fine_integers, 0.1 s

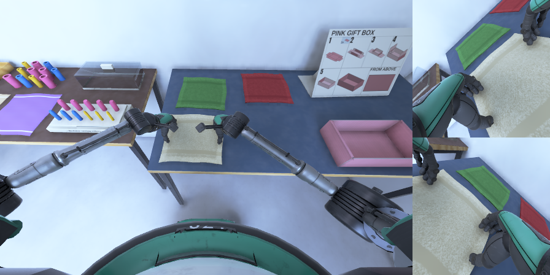R 491 -51 21, 1 5 -100, 99 11 1, 59, tips 15 10 124, 21 84 125, 4 84 125, -12 84 121, -27 87 110. L 499 154 18, -1 -5 -100, -97 23 -1, 60, tips 15 -9 125, 21 -84 125, 4 -84 126, -13 -85 122, -28 -87 109. Base. Head 0 52. Camera 103 0 567, 56 0 -83, 0 -100 0
49059,-5081,2079,-20720,-23254,-659,5907,1500,965,12447,2140,8371,12544,401,8374,12486,-1216,8428,12125,-2730,8666,10962,49878,15389,1840,19245,-24353,580,5971,1500,-948,12502,2115,-8433,12534,392,-8404,12562,-1268,-8465,12162,-2782,-8706,10943,0,0,0,-14,9062

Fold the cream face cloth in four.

49080,-5080,1989,-20720,-23252,-654,5941,1507,942,12446,2137,8389,12545,404,8387,12486,-1213,8446,12126,-2731,8661,10964,49871,15392,1766,19238,-24342,572,5341,1500,-1445,12402,2115,-8030,12534,392,-8151,12462,-1268,-7867,12162,-2784,-8017,10942,-3,8,1,-11,9062
